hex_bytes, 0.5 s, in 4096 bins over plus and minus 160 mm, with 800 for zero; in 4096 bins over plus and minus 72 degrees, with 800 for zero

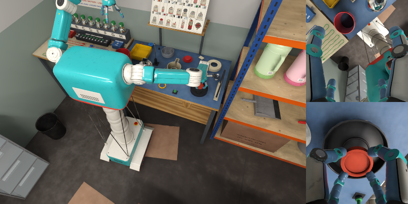R 301 1191 960, 1 100 -1, -70 0 -71, 51, tips 0 -32 122, 32 0 123, 0 32 123, -32 0 123. L -309 678 1161, 0 100 -1, 95 0 -31, 126, tips 0 73 123, 73 0 123, 0 -73 123, -73 0 123. Base. Camera 2019, -5 82 56, 100 6 0

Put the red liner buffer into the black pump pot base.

7EC7FA86A800800800B648008008007F280D7F380080080080E80D7F3800800800800800800000800800800800800800800800800800800800800800800
